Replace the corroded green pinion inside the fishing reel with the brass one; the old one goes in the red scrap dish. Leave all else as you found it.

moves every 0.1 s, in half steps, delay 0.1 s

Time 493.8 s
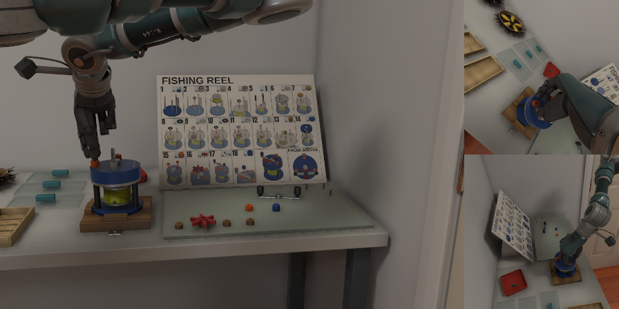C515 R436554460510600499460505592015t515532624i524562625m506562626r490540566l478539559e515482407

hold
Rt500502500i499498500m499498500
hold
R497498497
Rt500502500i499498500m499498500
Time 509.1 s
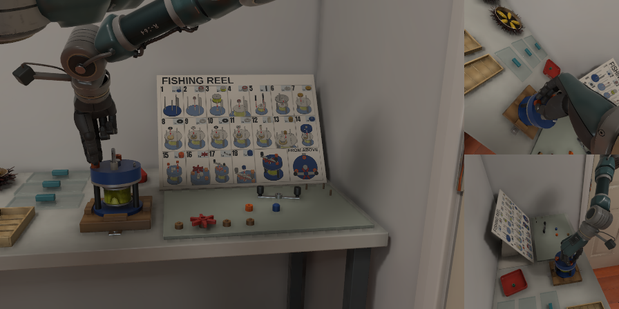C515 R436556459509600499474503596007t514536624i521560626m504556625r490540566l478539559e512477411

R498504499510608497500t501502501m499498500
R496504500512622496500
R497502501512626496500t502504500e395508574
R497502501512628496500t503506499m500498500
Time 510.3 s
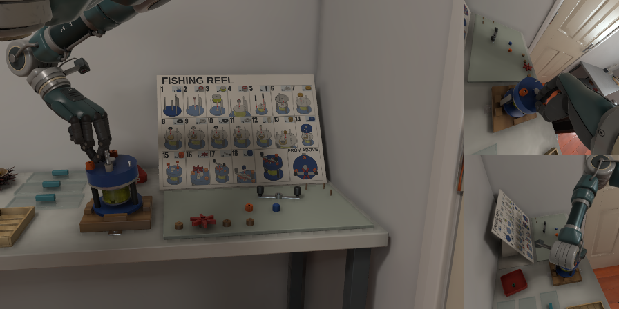C515 R437556460510599499574492434001t516539622i521554624m505557624r490540566l478539559e471477435

R499508493514626502500t500498502m498490499e537524493
R501508492513626501500t500499501m499494501e554514485
R500504494513628499500m498504504e572516475
R499502493513628499500m499518507
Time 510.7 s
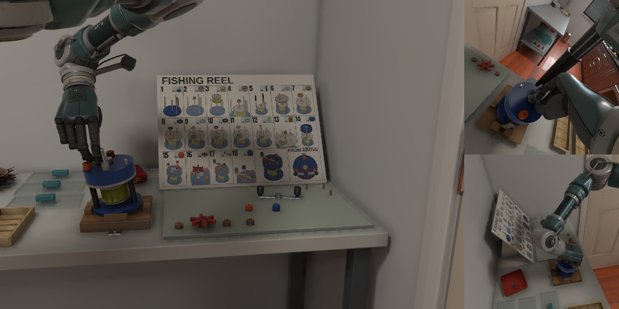C515 R437557459510599499497499400000t516536624i521559626m504544622r490540566l478539559e481481432

R497504492513626501500m501515505
R499504493513626501500m502514504
R499506493513626499500m504515504
R499506493513626499500t505500501m503515504
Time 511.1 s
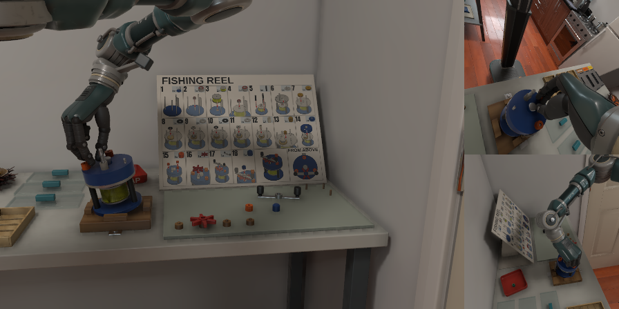C515 R437556459510599499421507439003t508538623i523558626m505554624r490540566l478539559e500481421

R497506492513624499500t511498502m501517505e580482431
R497506492511608500500t516495503m498517506
R496506494508590501500t519492503m495512505
R496506494508578501500t519489503m495508505e520470471
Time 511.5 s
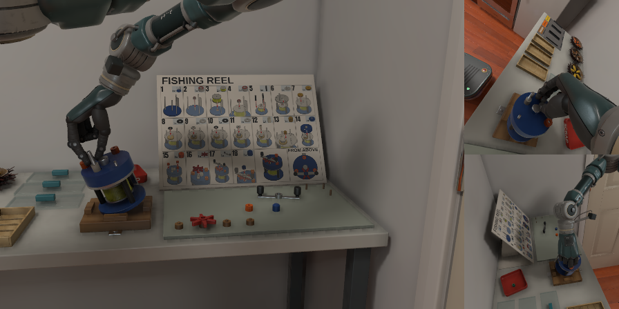C515 R436556459510599499401510509003t510543623i522556625m504565628r490540566l478539559e512476410

R499508493506560500500t517484503m496496501
R504508491502536501500t517482503m499488499
R506504491498508499500t514481502m500493499e509514493
R506492496498484499500t511484501i500503501m499502502e508522497
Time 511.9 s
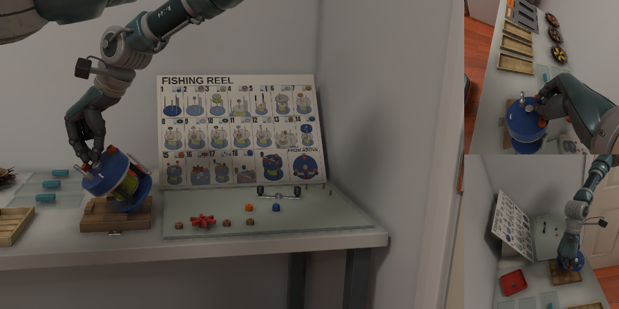C515 R436556459509600499407509535007t521532625i521556625m503551625r490540566l478539559e514473407

R503488497496454499500t508490501m497509504e501542507
R501492498494426500500t504501501i500503501m500498500e489558522
R499496497491406501500e472558538
R498498499488390502500t500502501
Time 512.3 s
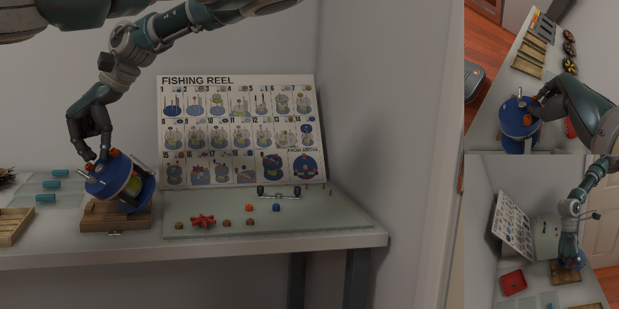C515 R437555458510599499401510491014t528526626i521559626m502552626r490540566l478539559e512482411

R498498499488378502500
R496498500488372502500
R498498499487372501500e401506568
R498498499487372499500e398496560
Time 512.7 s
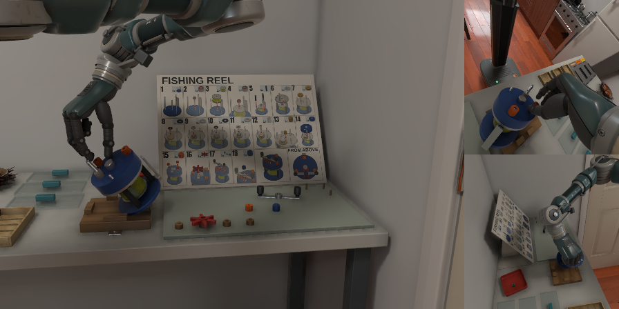C515 R437554459509600499443504418015t529525627i521560626m502550626r490540566l478539559e496485425

R500498500487372499500
R497498501489372500500e408488541
R498500499490372498500e417464529
R500498500490372498500t499501500e429456521
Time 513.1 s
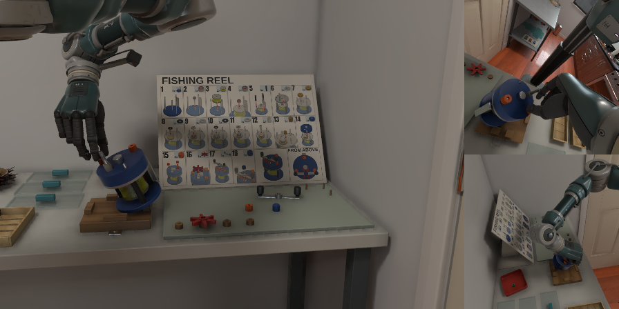C515 R436555459508600498528496404015t530525627i521560626m502550626r490540566l478539559e478482433

R500498500490372498500
R500498500487372499500
R500498500487372499500e487470499
R498498499487372499500
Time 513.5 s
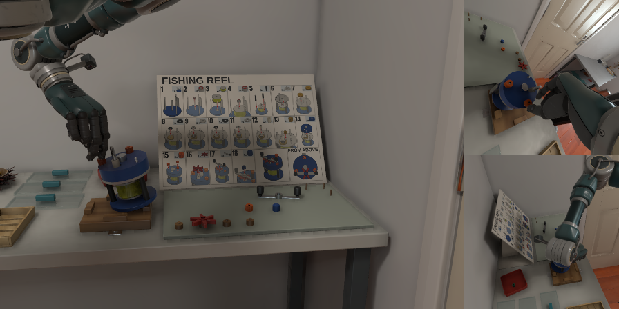C515 R436555459509600498592491462014t529526627i521560626m502550626r490540566l478539559e472475434

R497498497488372502500
R497500497487372501500
R497500497487374501500
R498500495487374501500
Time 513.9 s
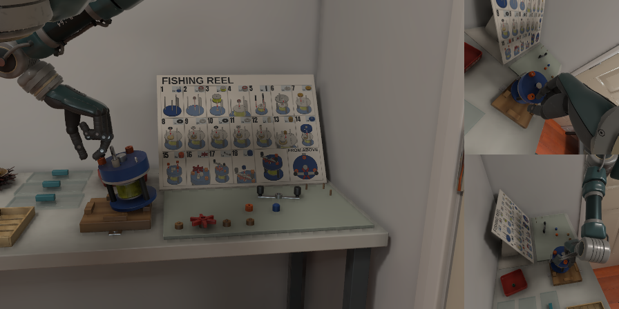C515 R436555459509600498587493549014t529526627i521560626m502550625r490540566l478539559e479469431

R498500495487374501500e607506453
R502498494488372502500e628524435
R506496496488374504500
R506494496488382504500
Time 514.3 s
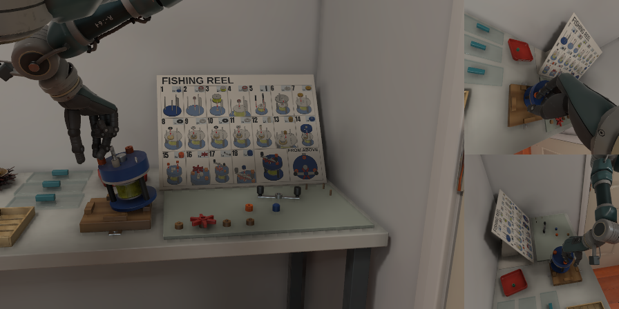C515 R437554459510599498516500599014t529526627i521560626m502550626r490540566l478539559e502470419

R504494500490390503500
R501496503495418502500
R501496503499460504500
hold
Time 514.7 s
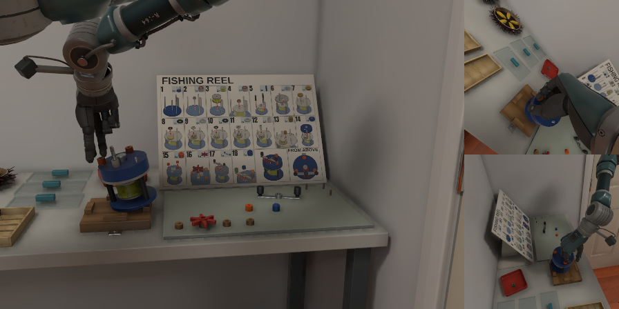C515 R438553459510600499460504592014t529526627i521560626m502550626r490540566l478539559e513471408

hold
hold
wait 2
Rt493506499i500497499m500503500
Rt489509499m501505500
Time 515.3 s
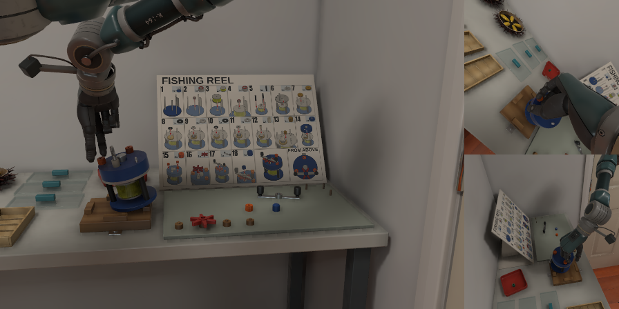C515 R438553459509600499460504592014t528526627i521560626m502550626r490540566l478539559e514471407

Rt489509498
Rm501503500
hold
hold
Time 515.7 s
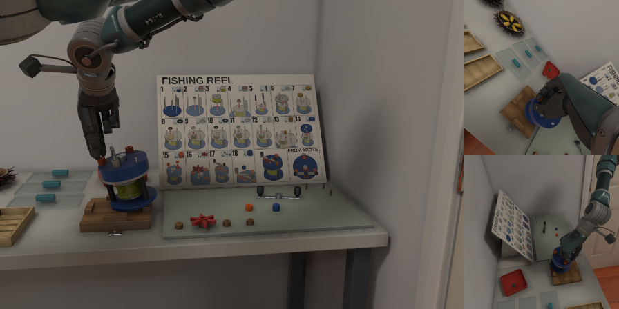C515 R438553459509600499460504592005t516536625i521557625m504555625r490540566l478539559e514471407

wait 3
R497490497499500502500
R499480497500500506500
R500462500501498509500e526510472
R502452505503498510500e527518470
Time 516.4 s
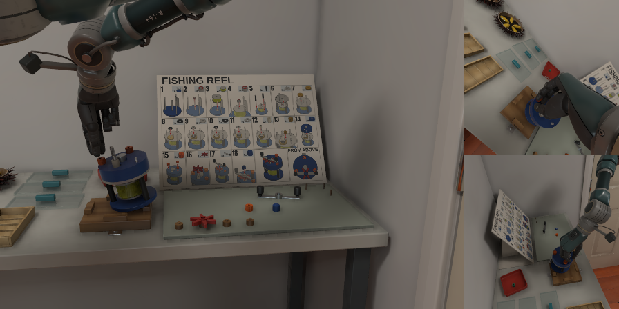C515 R438551459506600499460503592005t516536625i521557625m504556625r490540566l478539559e516471405

R506446513503500510500e527518470
R508452518501502507500
R504470512500500504500
R499488504
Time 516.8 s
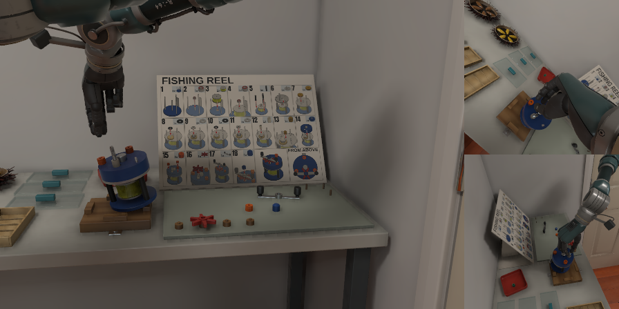C515 R439541462501600500460500592005t516536625i521557625m504556625r490540566l478539559e519473400

hold
hold
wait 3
Rt499498501i500504501m500501500
Rt499482503i501523502m500513502r500499505l500500501
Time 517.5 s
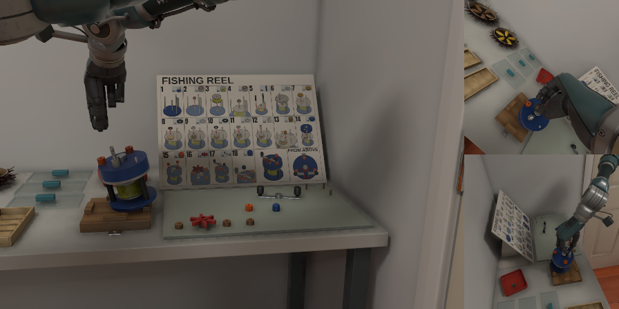C515 R439541463500600500460500592006t516536625i521558626m504556625r490540566l478539559e520473400

Rt498457499i501549495m500539500r499509529l501500515
Rt499441487i500558485m500556492r495545548l497520541
Rt500449481i499545482m501554484r497576535l491560539
Rt500469482i499525485m501532486r499573508l490584504
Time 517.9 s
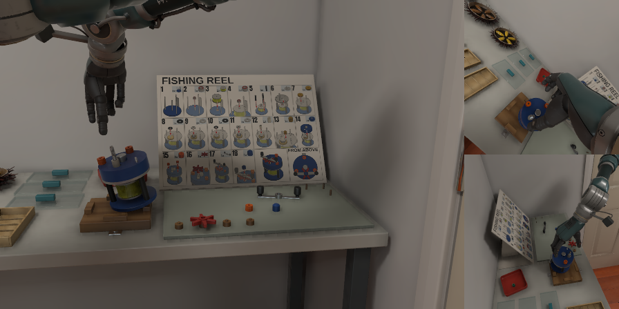C515 R439541463500600500460500592096t515477617i521619614m504613619r487583616l475562602e520473400

Rt501487490m500515491l494562484
Ri500504497m500508494r501517492l499527482
Rt501499498r500510495l500507492
R501500498501520498500t500507507i500495505m500493506r500498504l503494506
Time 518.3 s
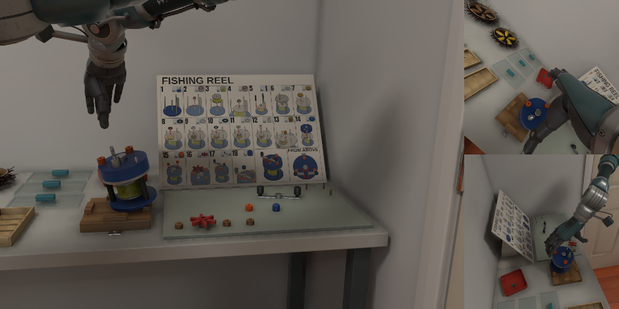C515 R439541463500600500460500591096t515464606i521630607m504630609r487627606l469624585e520473400

R505504498504552495500t500512510i500489510m500488510r500491509l503491510
R505506498509578495500i500487510m500487509r500488509l502491509
R504506500511588494500t500509505i500489507m500494504r500494504
R504506501513590494500i500492505m500495504r500494504l500496504e436488567
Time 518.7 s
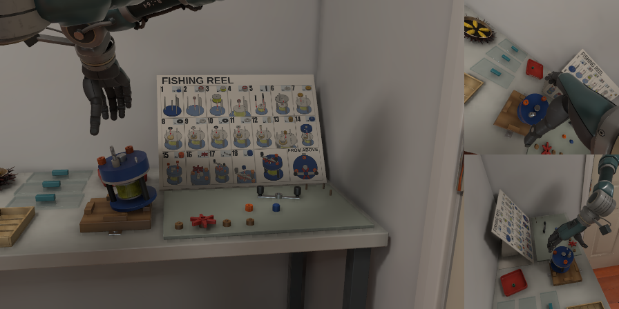C515 R441542463503600503505496600096t515476616i521616618m504617619r488617615l472614595e513472408

R506506502512590496500t500504502m500496503l500496503
R506504500514590497500t500502502i500499500m500499500
R507504499516590498500t500504502i500493502m500495501e422502559
R507504499516590498500t500496497i501500500m500499500
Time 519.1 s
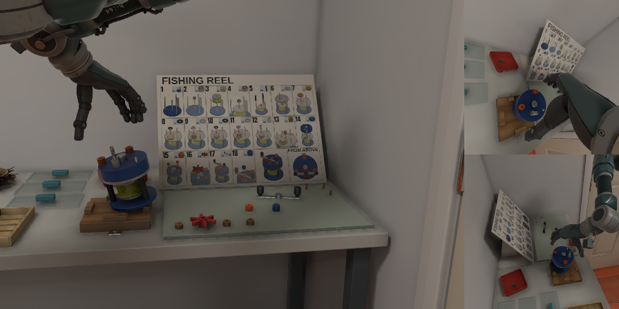C515 R443543464508599509562488577096t515481620i521611621m504613621r488613618l472610598e499471421

R504504500517590500500t500500499i500501500e426494544
R505506498516590502500i500503499e426478535
R506504500521590502500t502502501m500501500e424466528
R509504499520588504500t501501501e442482520
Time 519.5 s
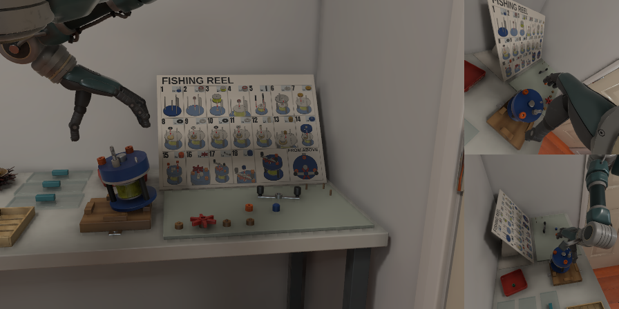C515 R444544464514598514596483524096t516481619i521612620m504613621r488613618l472610598e483468429

R509504499522588505500t499500500e455490514
R507506499517568505500t499500500e470498510
R503502499510536502500t499500500
hold
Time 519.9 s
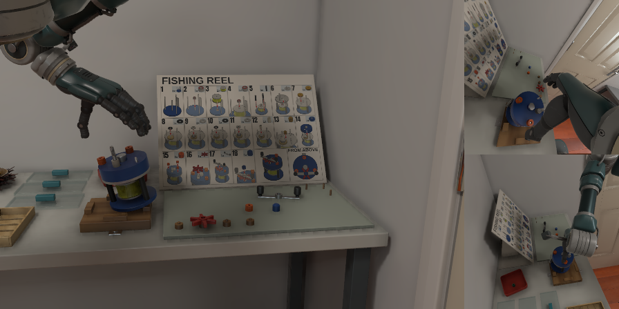C515 R446546465519597517596485477096t515481619i521612620m504613621r488613618l472610598e477467431

hold
hold
hold
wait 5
R497510501495496502500
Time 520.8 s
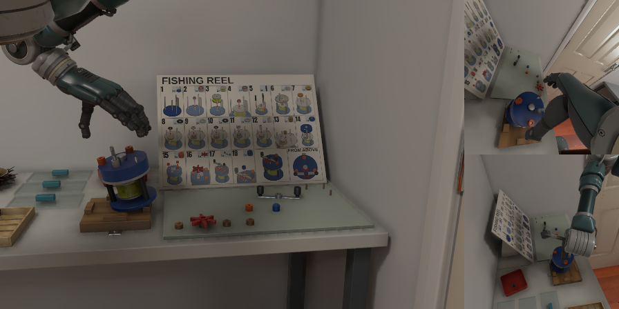C515 R446546464519597517596485477096t515482619i521612620m504613621r488613618l472610598e477467431

R499520504492494503500
R503532503493494501500
R505536504497498501500
R506538502
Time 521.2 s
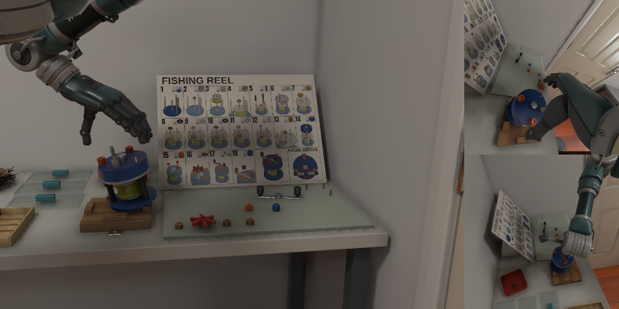C515 R446551465517598513597486480096t515482619i521612620m504613621r488613618l472610598e477470432

R503536503
R504534501
R504530501
R502522501
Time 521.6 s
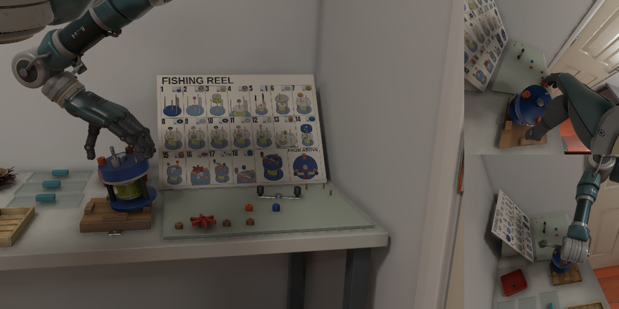C515 R448559466517598513597486480096t515482619i521612620m504613621r488613618l472610598e476474433

R500518500
R500510500
R501508498
hold
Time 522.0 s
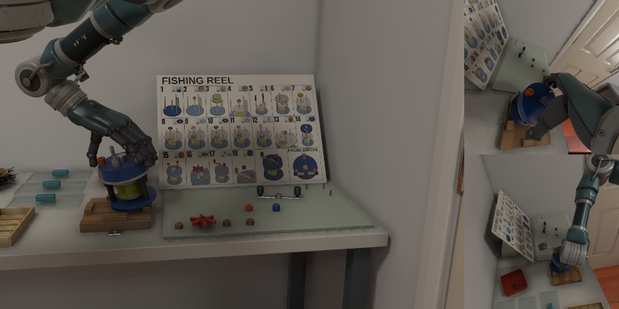C515 R448562467517598513597486480096t515482619i521612620m504613621r488613618l472610598e476476433

hold
hold
Rt500502501i500498501m500498501r500497502l500497503
Rt500504503i500496503m500495503r500494503l500495504
Ri500496503r500494503
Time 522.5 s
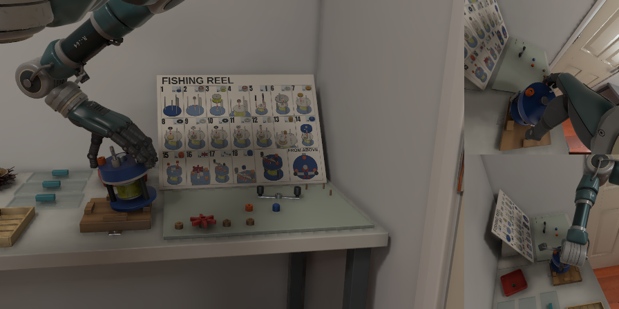C515 R448562467517598513597486480096t515483621i521611622m504611623r488610620l472608600e476476433

Rt500505502i500494503m500495502r500494502l500495503
Rt500507502i500493502m500495501r500495501l500495503
Ri500494502m500495501r500495500l500497502
Rt500502501i500501500m500496501r500496500
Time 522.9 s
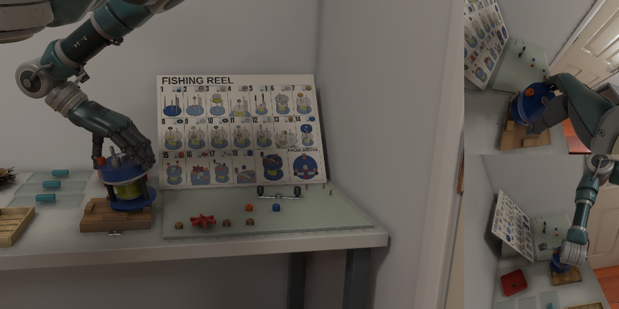C515 R448562467517598513597486480096t515490623i521604625m504604625r488603622l472602604e476476433

Rt500497499i500503499m500494500r500496500l501498501
Rt500496499r500495500l501496502
Rt500499499i500499500m500499500r500498500l500497501
Rt500511503i500494502m500497500
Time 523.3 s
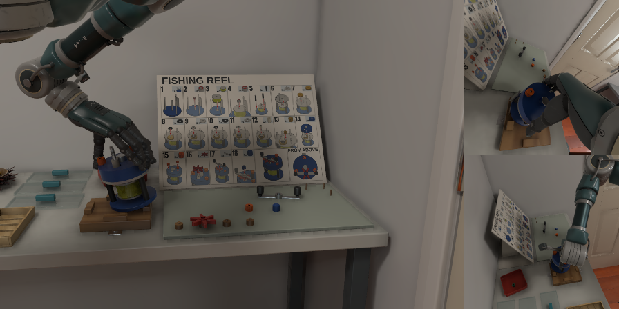C515 R448562467517598513597486480096t515487623i521606624m504601625r488598622l472598606e476476433

Rt500522505i500489504m500494501
Rt500528505i499487504m500492501l500501500
Rt501525504m500491501
Rt501527504i499484504m500489500r500498500l500498501
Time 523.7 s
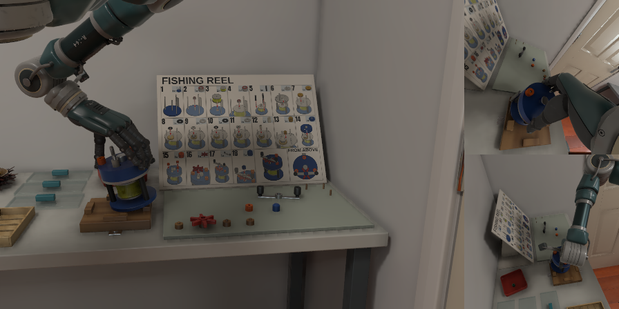C515 R448561467516598514597486480096t515492624i522604625m504601626r488598622l472599605e476476433

hold
hold
hold
hold
Rm501489500r500497500
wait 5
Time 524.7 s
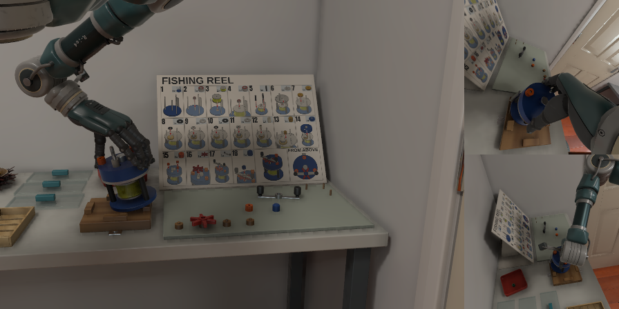C515 R448561467516598514597487480096t515492624i522604625m504600625r488596621l472597606e476476433

hold
R499500497
R499498497
R499496497
R499494497
R499494497t502527504i498485503r500497500
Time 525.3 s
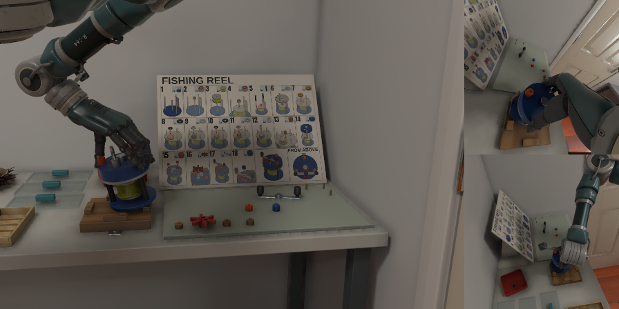C515 R448561467516598514597487480095t515492624i522603625m504600625r487596622l472597606e476475433

R499494497
hold
Ri498488503r501499500
hold
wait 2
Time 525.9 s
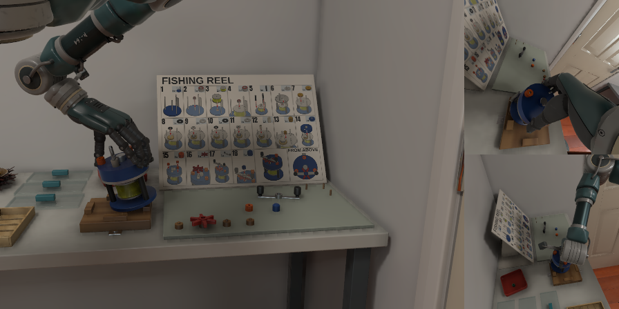C515 R448560467516598514597487480094t515492624i521602625m503599626r488596621l472597606e477475433

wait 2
Rt501519503i498492502m502493500
R499500497t501514503i498494501m502495500
R499502497t501510502i498496501m501496500r500500501
R499504497t500508502i498498501
R499506497t500506501i499499500m501497500r500499500
R499508497t500505501r501500500
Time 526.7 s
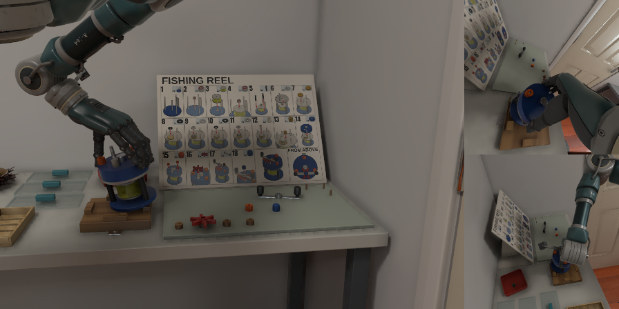C515 R448561467516598514597487480096t515491624i520603625m504600625r487596622l472597606e476476433

R497510497t500504501i500499500r500501500
Rr499500500
R496508499m500498500r499500500
Rt500504501
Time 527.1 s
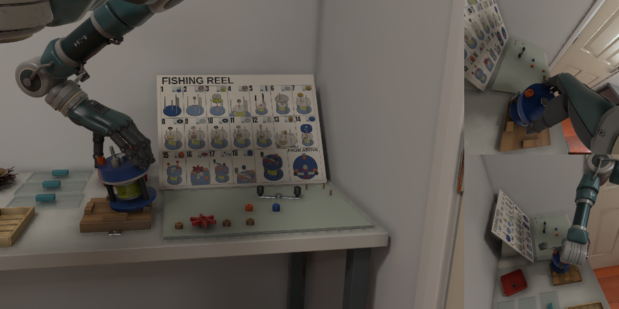C515 R448561467517598514597486480096t515489623i521603625m505599625r487596622l472597606e476476433

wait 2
Rt501514503i500495501m500496500r501499500
Rt501530504i499487503m500491500r501497500
Rt502546502i499478504m500487500r501495500
R497506497t502547501i499477504m500486500r500495500
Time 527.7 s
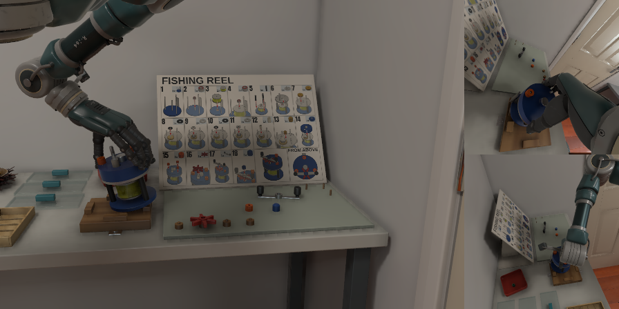C515 R448561467517598514597486480095t515492624i521603625m504599625r488596622l472597606e476476433

Ri499476504
Rm501485500r500496500
Rr500498500
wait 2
R497504497
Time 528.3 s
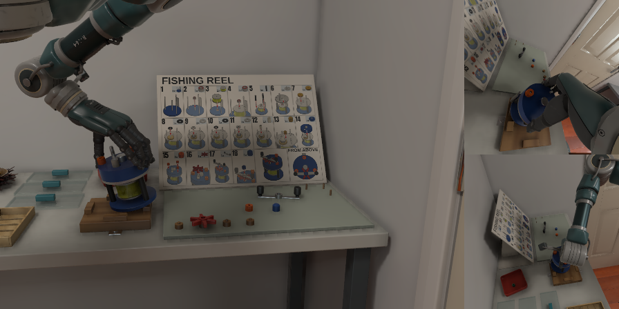C515 R448561467517597514597486480094t515492624i521603625m504599625r487595622l472597606e476476433

hold
R495502496497496501500
R494502493497494501500
R490502492498490499500
R489502491498488499500
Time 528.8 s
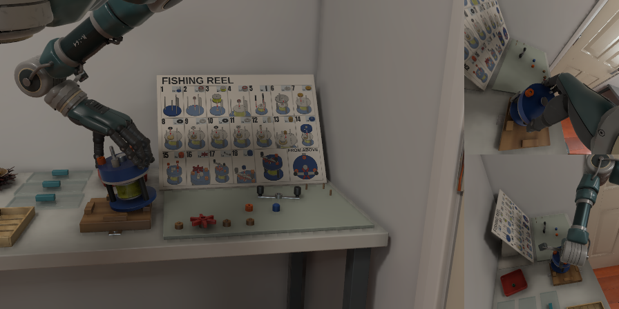C515 R448561467517598514597485482093t517493624i521603625m504599625r487595622l472597606e476476433

R486502488496486499500t498545501r501498500
R486502488496486500500
R487502490497490501500
Rt495544500
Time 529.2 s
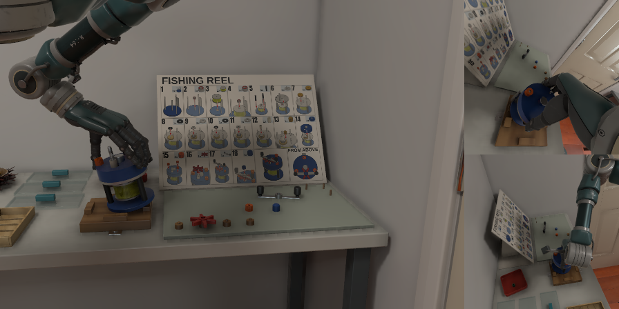C515 R447561466517598514598484491093t518493625i521603625m504599625r487595622l472597606e475475433

hold
hold
Rt494544500r502498501
hold
Rt493543500r501495501
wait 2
R494500493
R496496494t492543500m502485500
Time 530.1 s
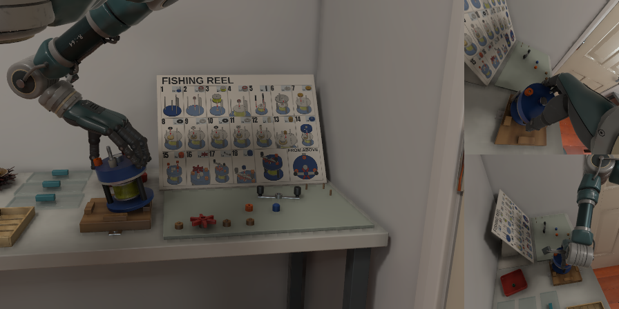C515 R446561466517598514598484491093t517493625i521603625m504599625r487595622l472597606e475475433

R495494496
R493492495
R494492493498494499500t500545501i498480503r502495500
R495496491499490497500t502545501i498482503
